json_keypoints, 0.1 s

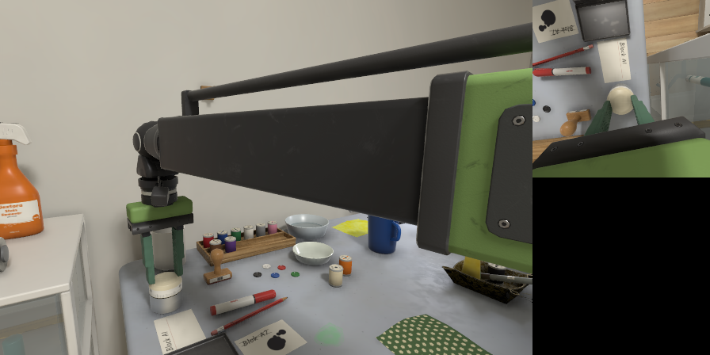R 254 -837 812, 0 -1 -100, 100 9 0, 42. Camera 339 -286 1087, -49 -86 -16, -87 50 0
{"arm": {"points": [254.1, -835.4, 932.3, 223.1, -839.3, 812.3, 284.9, -833.8, 812.2]}}

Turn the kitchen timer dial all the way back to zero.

{"arm": {"points": [254.2, -837.2, 930.2, 225.0, -839.5, 810.3, 282.6, -834.1, 810.1]}}
